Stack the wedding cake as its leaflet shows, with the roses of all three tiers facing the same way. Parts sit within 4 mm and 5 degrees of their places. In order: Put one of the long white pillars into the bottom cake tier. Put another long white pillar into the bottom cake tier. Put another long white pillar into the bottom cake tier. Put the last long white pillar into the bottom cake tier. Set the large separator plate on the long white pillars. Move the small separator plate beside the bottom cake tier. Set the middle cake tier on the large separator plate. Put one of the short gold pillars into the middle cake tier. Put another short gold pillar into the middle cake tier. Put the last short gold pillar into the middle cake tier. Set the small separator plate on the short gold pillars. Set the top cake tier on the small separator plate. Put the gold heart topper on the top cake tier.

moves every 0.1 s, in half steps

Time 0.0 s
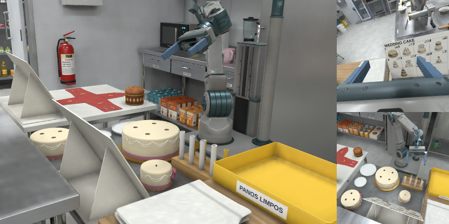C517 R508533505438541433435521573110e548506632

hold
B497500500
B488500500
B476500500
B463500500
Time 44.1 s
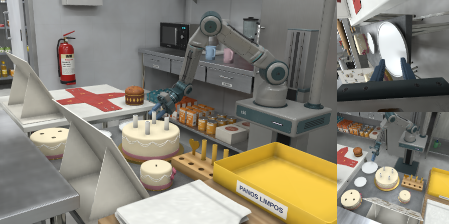C517 R484627643432552449542585531035e549515650

R528508519473500537500
R524518517471500541500
R518530512471498541500
R512536508471498541500
R508532504477500533500
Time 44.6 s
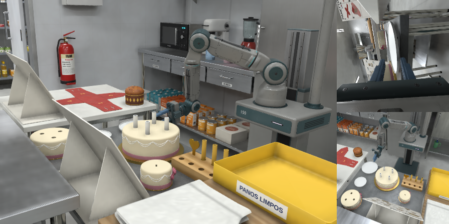C517 R490632648421513441510599508035e539538666

R506522504482500522500
R504510502
hold
hold
hold
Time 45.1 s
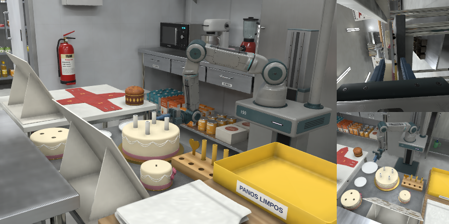C517 R490635648420500440500600500035e537548670

R494498496
R486498490
R476498483
R470498479
R472498481
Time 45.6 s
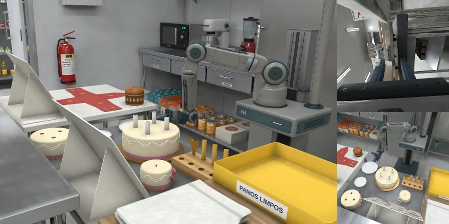C517 R485635645420500440500600500035e537548667

R480498486
R490500494
R498500498500502502500
hold
R500500500500500500465
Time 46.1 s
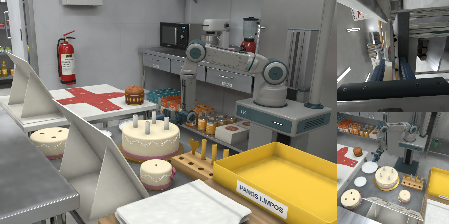C517 R483635643419500441500600500032e536548666

hold
hold
hold
hold
hold
R500490500
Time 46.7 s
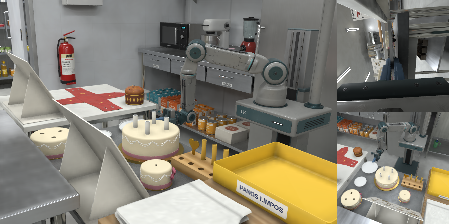C517 R483635643420500440500600500006e536548666

R500480500
R500476500
R502478500
R500486500
R500494500
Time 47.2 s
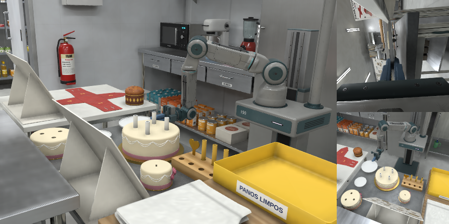C517 R483630643420500440500600500006e537543666

hold
hold
R500486500
R500472500
R502456498
R502442496
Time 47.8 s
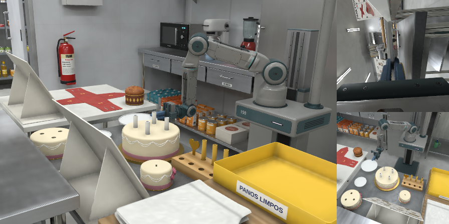C517 R483625643420501440500600500006e539538665

R502424492498500502500
R506412486
R508404478
R509402468
R515416448
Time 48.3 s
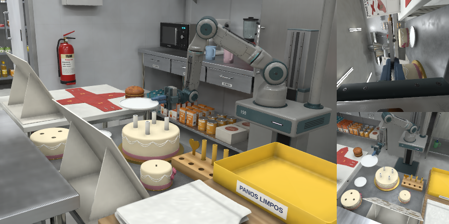C517 R485603639420500440500600500006e548517661

R522434427
R526460409
R528482401
R530496397
R530498397
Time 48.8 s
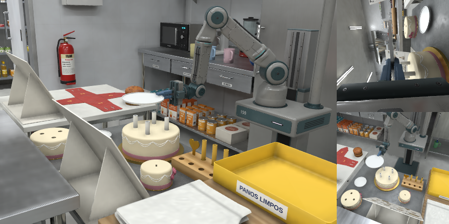C517 R492594616420500440500600500006e555507648

R530498397
R530500397498498502500e505500452
R530500399e505502454
R530500403e507502450
R526502413e507504452
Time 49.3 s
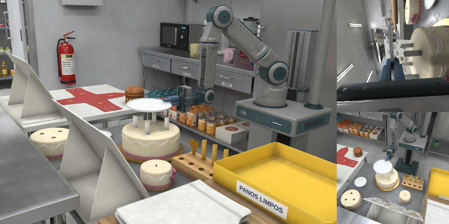C517 R500593589420499440500600499006e557507635

R520506430e501508462
R511512458
R506516482
R502514496
hold
